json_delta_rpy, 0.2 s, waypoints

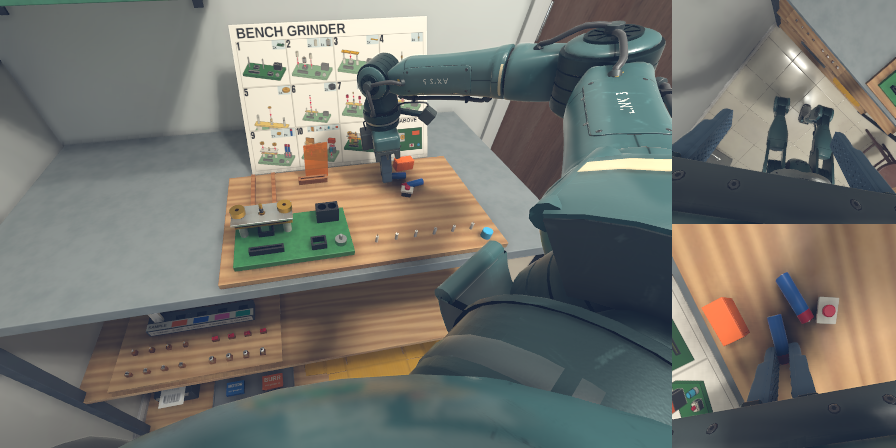R 439 -492 33, -11 -13 -99, -79 62 0, 13. L 376 179 340, 0 0 -100, 0 -100 0, 110. Base. Head -40 46. Camera 91 -52 441, 53 -45 -72, -65 -76 0

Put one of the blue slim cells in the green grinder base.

{"right": {"position": {"x": 0.3, "y": 1.4, "z": 11.1}, "rotation": {"roll": 3.6, "pitch": -1.1, "yaw": 1.0}, "grip": 0.00}, "left": {"position": {"x": -0.1, "y": 0.1, "z": 0.0}}}
